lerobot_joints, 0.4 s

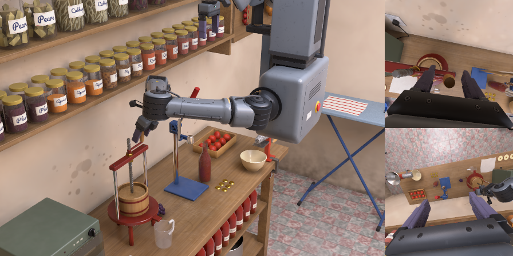R joints 158 7 -139 73 79 110 -64, 390 -41 1765, 0 0 -100, 0 100 0, 94. L joints 99 40 -102 102 -69 -18 -30, 589 198 1335, 44 0 -90, 0 -100 0, 64. Torso joints 753. Base. Camera -548 1627 2267, 47 -77 -44, -85 -52 0
{"right_j1.pos": 157.8, "right_j2.pos": 6.6, "right_j3.pos": -138.9, "right_j4.pos": 73.0, "right_j5.pos": 79.1, "right_j6.pos": 109.5, "right_j7.pos": -64.1, "right_grip.pos": 100, "left_j1.pos": 98.9, "left_j2.pos": 40.0, "left_j3.pos": -102.1, "left_j4.pos": 101.7, "left_j5.pos": -69.4, "left_j6.pos": -17.6, "left_j7.pos": -30.3, "left_grip.pos": 68, "t1.pos": 752.9, "forward.pos": 0.0, "left.pos": 0.0, "turn_left.pos": 0.0}

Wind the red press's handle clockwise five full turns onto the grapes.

{"right_j1.pos": 157.8, "right_j2.pos": 6.6, "right_j3.pos": -138.9, "right_j4.pos": 73.0, "right_j5.pos": 79.0, "right_j6.pos": 109.5, "right_j7.pos": -64.1, "right_grip.pos": 100, "left_j1.pos": 101.0, "left_j2.pos": 44.8, "left_j3.pos": -100.5, "left_j4.pos": 110.0, "left_j5.pos": -69.8, "left_j6.pos": -18.6, "left_j7.pos": -30.8, "left_grip.pos": 68, "t1.pos": 752.9, "forward.pos": 0.0, "left.pos": 0.0, "turn_left.pos": 0.0}
